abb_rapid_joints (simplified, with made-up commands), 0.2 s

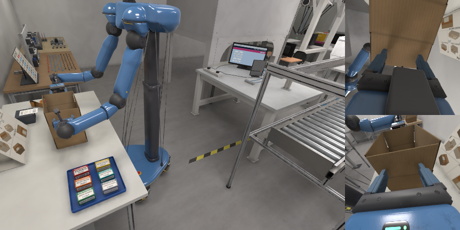R joints 20 21 67 73 -109 83, 532 -165 237, 0 96 -26, 100 0 -1, 82. L joints 20 21 67 74 -109 83, 531 165 238, 0 -97 -26, 100 0 0, 82. Torso joints 785. Base. Camera 474 1246 870, -46 -71 -53, -86 51 6
T_ROB_R: MoveAbsJ [20.0,20.9,67.3,73.1,-108.7,83.1], v10, fine, tool0;
T_ROB_R: g_MoveTo 82.3;
T_ROB_L: MoveAbsJ [20.1,20.8,67.4,73.6,-108.8,82.7], v10, fine, tool0;
T_ROB_L: g_MoveTo 81.7;
Set_torso [785.3];
Set_base [0.0,0.0,0.0];

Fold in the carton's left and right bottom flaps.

T_ROB_R: MoveAbsJ [18.3,21.2,68.0,73.3,-108.5,84.1], v40, fine, tool0;
T_ROB_L: MoveAbsJ [19.0,18.8,71.7,74.2,-107.3,85.5], v100, fine, tool0;
Set_base [0.0,0.1,0.0];
